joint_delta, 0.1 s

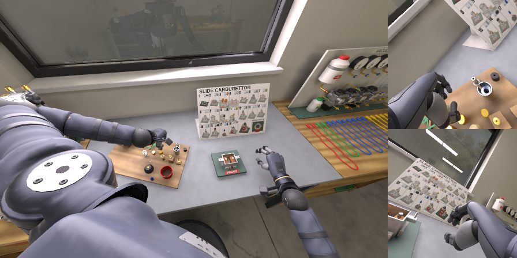R joints 12 28 -37 100 21 -11 17, 562 -51 73, 52 49 -70, 64 31 70, 23, tips 15 28 124, 23 65 125, 6 66 125, -10 41 66, -22 39 59. L joints 71 92 -114 131 12 -54 98, 375 403 54, 4 1 -100, -92 -38 -5, 12, tips 17 -28 107, 17 -66 108, 6 -43 74, -10 -40 66, -21 -39 60. Torso joints 723. Base. Head 32 48. Camera 116 43 633, 56 36 -74, 54 -84 0

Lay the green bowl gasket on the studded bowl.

R500500500500500499500499t500500500i500499500m500499500r500500500l500500500 L494572495453498616449500t500500500i500500500m500500500r500500500l501500499 B500500500
